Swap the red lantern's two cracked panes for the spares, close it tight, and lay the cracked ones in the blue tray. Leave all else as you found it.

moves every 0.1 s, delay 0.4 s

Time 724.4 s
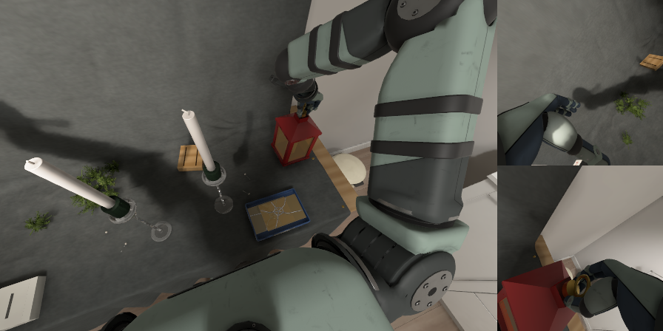C559 R546611369499600500579501561018t514523604i520556605m505551604r491536547e550519308 L340540271500600500514500401081t513510603i518411604m503410605r489410602e395519217 E480559

Rm500499500
R502500501
hold
Rt502512497m500498500
Rt503514496i499490497m500498499
Rt503516495i498489497m500497498
Rt502513497i499491498m500498499
R500500502500499500500t501504499i499497499m500499500
R497499502500498500500t500499500i500501500m500501501
R497499502501497500500
R498500502501494500500t501499500i500501500m500501500
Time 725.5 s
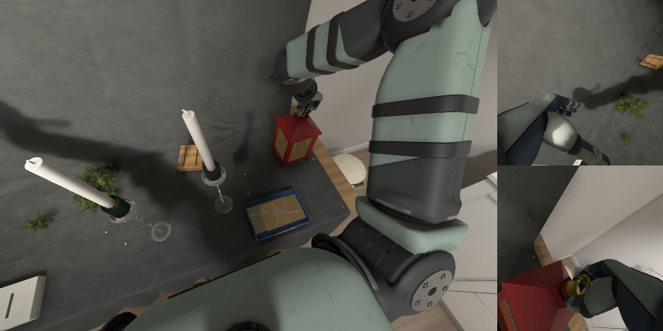C559 R546611370499600500579501561018t513522604i520555605m505551604r491536547e549520308 L340540271500600500514500401081t513510603i518411604m503410605r489410602e395519217 E480559

R499500501500485501500t501499500i500501500m500501500
R499500500500474501500t501497500i500503500m500503499
R500500499500460501500t500494500i500506500m500509500r500499502
R501500498500450501500t500493500i500507500m501511500r500499504
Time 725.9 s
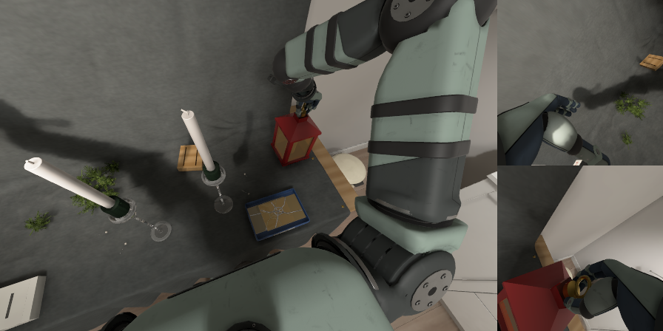C559 R545611370500600500577500564022t513520604i520557605m505553605r491536547e549519308 L340540271500600500514500401081t513510603i518411604m503410605r489410602e394519217 E480559

R501500498500445501500t499496500i500505500m501510500r500499504
R501500499500444501500m500504500r500499505e562515485
R501500499500443501500r500499505
R502500500500443501500m500498500
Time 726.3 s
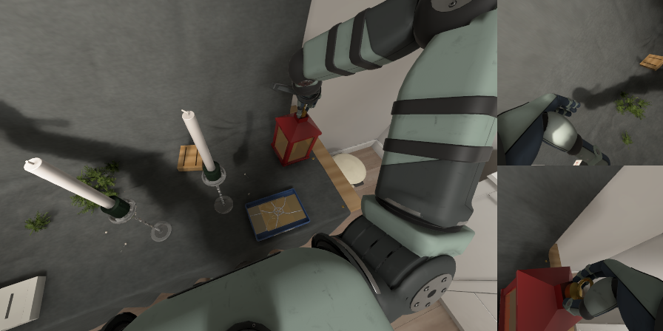C560 R545611370500600500540500592031t513517604i520561605m505560605r491535547e565516302 L340540271500600500514500401081t513510603i518411604m503410605r489410602e395519217 E480559

R501500500501443501500r500500503
R501500499501444501500
R501499499500444501500
R502499499500444501500
